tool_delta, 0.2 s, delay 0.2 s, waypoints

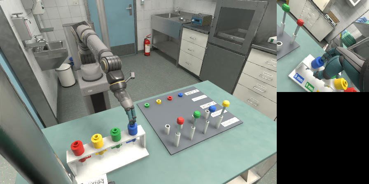R -48 421 425, 5 100 0, 40 -2 -92, 43, tips 13 12 104, 17 69 106, 3 66 106. Base. Camera 595, -2 58 82, 100 3 0

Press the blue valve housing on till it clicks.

R500499502502500500502t500500500i500499500m500504501 B499500500
